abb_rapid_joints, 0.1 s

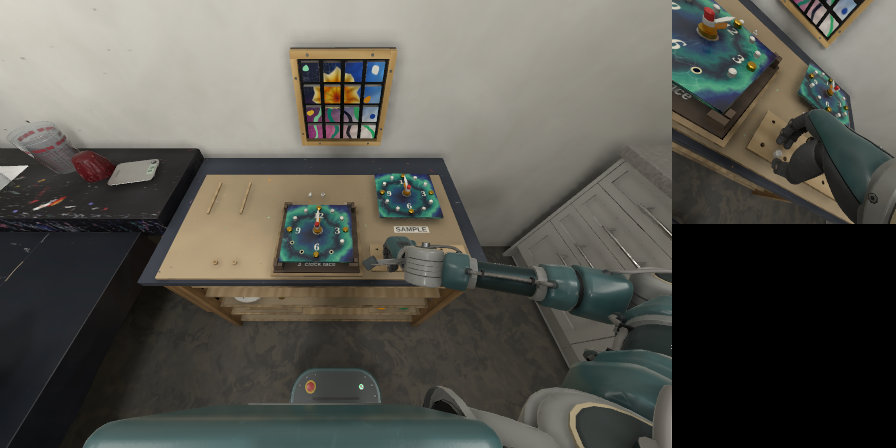R joints 56 63 -93 129 18 -67 84, 423 -161 852, -1 0 -100, 100 0 -1, 22, tips 15 28 124, 23 65 125, 6 65 125, -10 40 66, -21 39 60. Torso joints 742. Base. Head 0 54. Camera 126 -4 1454, 59 0 -81, 0 -100 0
MoveAbsJ [55.6,62.6,-93.1,128.6,17.6,-66.5,84.4], vmax, fine, tool0;
g_MoveTo 21.8;
Set_thumb [15.4,28.4,124.1];
Set_index [23.2,65.1,125.1];
Set_middle [6.2,65.3,125.0];
Set_ring [-9.7,40.3,66.0];
Set_little [-21.2,39.0,59.7];
Set_torso [742.5];
Set_base [0.0,0.0,0.0];
Set_head [-0.1,53.9];

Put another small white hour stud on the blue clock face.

MoveAbsJ [54.7,62.3,-93.3,127.7,16.4,-65.8,84.8], vmax, fine, tool0;
g_MoveTo 17.8;
Set_thumb [15.3,31.2,123.6];
Set_index [23.2,64.4,125.1];
Set_middle [6.2,64.1,125.1];
Set_little [-21.4,39.0,59.0];
Set_base [0.1,0.1,0.0];
